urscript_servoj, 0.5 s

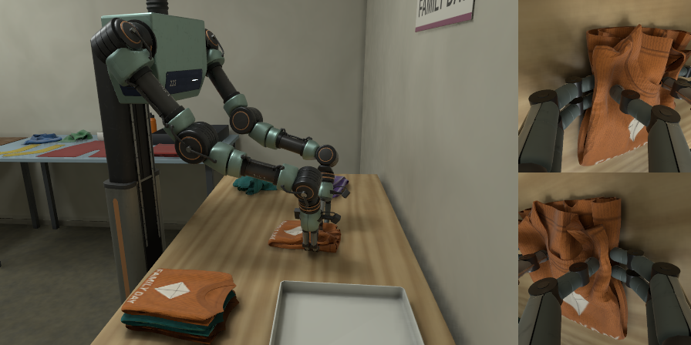R joints 29 -9 46 17 -75 90, 551 -58 23, 0 40 -92, 0 -92 -40, 11, tips 0 -15 145, 12 14 146, -12 14 146. L joints 30 -9 46 16 -75 90, 551 56 23, 0 -40 -92, 0 -92 40, 11, tips 0 15 145, 12 -14 146, -12 -14 146. Torso joints 856. Base. Camera 769 -1148 565, -32 91 -28, 95 32 -3
servoj([0.5148, -0.1530, 0.8047, 0.2885, -1.3025, 1.5709]) # right
rq_move(232) # right
set_thumb([0.000, -0.015, 0.145]) # right
set_index([0.012, 0.014, 0.146]) # right
set_middle([-0.012, 0.014, 0.146]) # right
servoj([0.5193, -0.1571, 0.7960, 0.2848, -1.3015, 1.5696]) # left
rq_move(232) # left
set_thumb([0.000, 0.015, 0.145]) # left
set_index([0.012, -0.014, 0.146]) # left
set_middle([-0.012, -0.014, 0.146]) # left
set_torso([0.856])
set_base([0.000, 0.000, 0.0000])

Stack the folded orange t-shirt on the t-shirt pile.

servoj([0.5258, -0.1337, 0.7697, 0.3666, -1.2850, 1.5341]) # right
rq_move(255) # right
set_thumb([0.000, 0.002, 0.138]) # right
set_index([0.012, 0.000, 0.141]) # right
set_middle([-0.012, 0.001, 0.141]) # right
servoj([0.5294, -0.1380, 0.7612, 0.3662, -1.2829, 1.5317]) # left
rq_move(255) # left
set_thumb([0.000, 0.001, 0.139]) # left
set_index([0.012, -0.003, 0.142]) # left
set_middle([-0.012, -0.002, 0.142]) # left
